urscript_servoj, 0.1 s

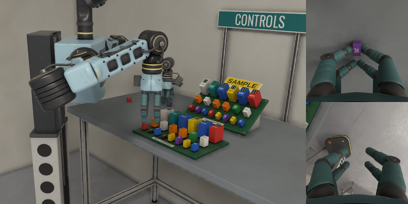R joints 104 102 -80 132 104 -110 128, 297 -384 223, 0 0 -100, -10 -99 0, 36, tips 18 -26 131, 19 26 131, -19 26 131, -19 -26 131. L joints 93 80 -110 99 -92 73 -97, 431 435 22, 0 0 -100, -44 -90 -1, 11, tips 18 13 130, 19 -14 131, -19 -7 128, -19 8 128. Torso joints 709. Base. Camera 243 -1307 541, 6 96 -28, 100 -6 2
servoj([1.8152, 1.7830, -1.3942, 2.3001, 1.8161, -1.9136, 2.2298]) # right
rq_move(173) # right
set_thumb([0.018, -0.026, 0.131]) # right
set_index([0.019, 0.026, 0.131]) # right
set_middle([-0.019, 0.026, 0.131]) # right
set_ring([-0.019, -0.026, 0.131]) # right
servoj([1.6317, 1.3981, -1.9264, 1.7242, -1.6136, 1.2728, -1.6994]) # left
rq_move(230) # left
set_thumb([0.018, 0.013, 0.130]) # left
set_index([0.019, -0.014, 0.131]) # left
set_middle([-0.019, -0.007, 0.128]) # left
set_ring([-0.019, 0.008, 0.128]) # left
set_torso([0.709])
set_base([0.000, 0.000, 0.0000])

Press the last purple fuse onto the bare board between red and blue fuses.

rq_move(174) # right
rq_move(255) # left
set_thumb([0.018, -0.010, 0.117]) # left
set_index([0.019, 0.022, 0.108]) # left
set_middle([-0.019, 0.021, 0.109]) # left
set_ring([-0.019, -0.020, 0.110]) # left
set_base([0.000, 0.000, 0.0002])
